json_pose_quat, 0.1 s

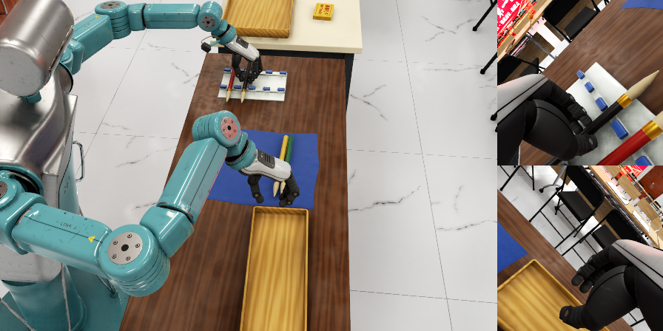R 633 -163 147, 0 0 -100, 100 -9 0, 31, tips 15 23 124, 21 70 125, 4 70 125. L 627 458 25, 0 1 -100, -98 20 0, 11, tips 15 -31 124, 21 -58 126, 4 -57 126. Base. Camera 536 -952 991, 5 73 -69, 100 -8 -2
{"right": {"position": [0.633, -0.163, 0.147], "rotation": [0.001, -0.740, -0.673, 0.000], "gripper": 0.031, "thumb": [0.015, 0.023, 0.124], "index": [0.021, 0.070, 0.125], "middle": [0.004, 0.070, 0.125]}, "left": {"position": [0.627, 0.458, 0.025], "rotation": [0.003, -0.632, 0.775, 0.002], "gripper": 0.011, "thumb": [0.015, -0.031, 0.124], "index": [0.021, -0.058, 0.126], "middle": [0.004, -0.057, 0.126]}, "base": [0.000, 0.000, 0.000]}

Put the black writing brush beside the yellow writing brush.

{"right": {"gripper": 0.032, "thumb": [0.015, 0.023, 0.125], "index": [0.021, 0.070, 0.126], "middle": [0.004, 0.069, 0.125]}, "left": {"gripper": 0.009, "thumb": [0.015, -0.034, 0.123], "index": [0.020, -0.055, 0.125], "middle": [0.005, -0.057, 0.125]}}
